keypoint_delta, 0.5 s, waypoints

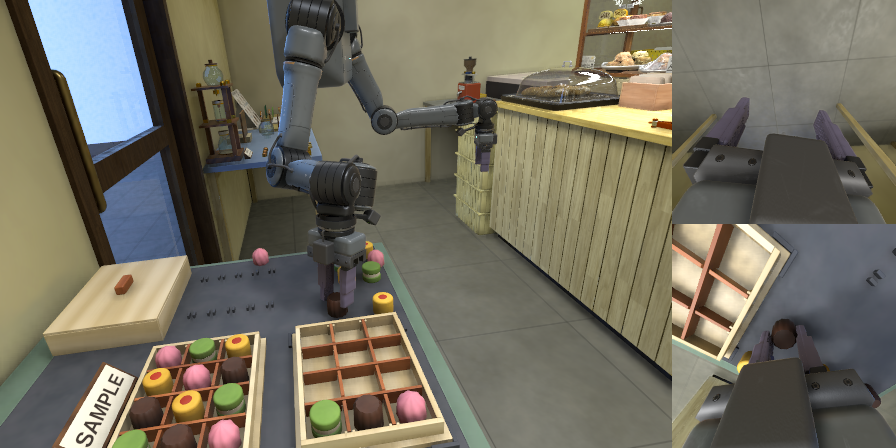R -31 403 621, -7 99 -9, -79 0 61, 35. L 520 430 1488, 0 100 0, -14 0 -99, 94. Base. Camera 1369, -3 39 92, 100 8 0

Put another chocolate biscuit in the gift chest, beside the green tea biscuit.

R495445451496499504504499498 L500500500 B500500500
